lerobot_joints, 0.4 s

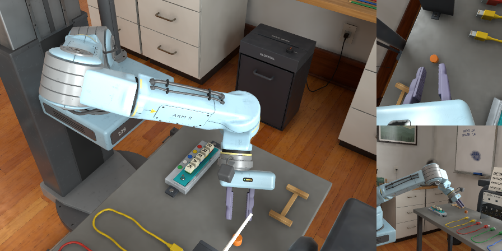R joints -129 -64 -107 104 -143 103 -97, 634 -190 870, 36 -62 -70, -87 -50 0, 27. Torso joints 426. Camera 819 -597 1529, -42 59 -69, 81 58 0
{"j1.pos": -129.3, "j2.pos": -63.5, "j3.pos": -107.3, "j4.pos": 104.1, "j5.pos": -142.9, "j6.pos": 102.8, "j7.pos": -96.6, "grip.pos": 37, "t1.pos": 426.0}

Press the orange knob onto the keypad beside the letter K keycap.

{"j1.pos": -129.2, "j2.pos": -63.9, "j3.pos": -107.5, "j4.pos": 103.8, "j5.pos": -143.3, "j6.pos": 102.3, "j7.pos": -96.4, "grip.pos": 37, "t1.pos": 426.0}
